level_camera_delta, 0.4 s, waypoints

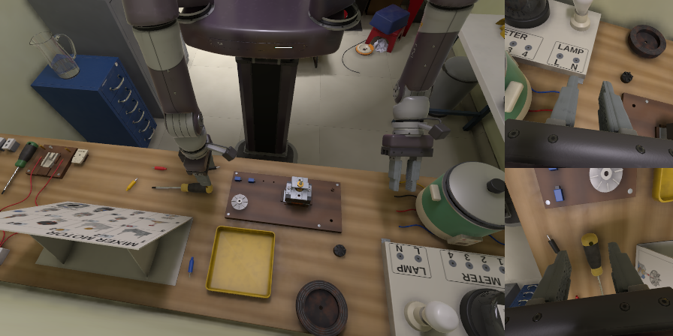R -151 614 340, 1 100 1, -8 1 -100, 49. L 343 562 266, -4 63 -78, -100 0 5, 29. Base. Camera 738, -3 87 50, 100 4 0

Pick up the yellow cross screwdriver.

R412520511500498500500 L500500500500500500500
